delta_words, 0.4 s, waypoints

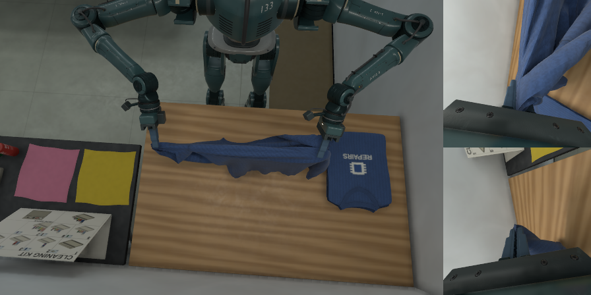R -238 894 215, 3 64 -77, -1 77 64, 3. L 330 899 180, -14 64 -75, 10 77 63, 6. Base. Camera 2018, -1 98 22, 100 1 0

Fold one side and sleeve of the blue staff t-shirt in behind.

R right 1 down 54 away 87 tipaway 11 cw 2 tipleft 1 close 3 L right 10 down 53 away 87 tipaway 11 ccw 2 tipright 2 close 1 B500500500
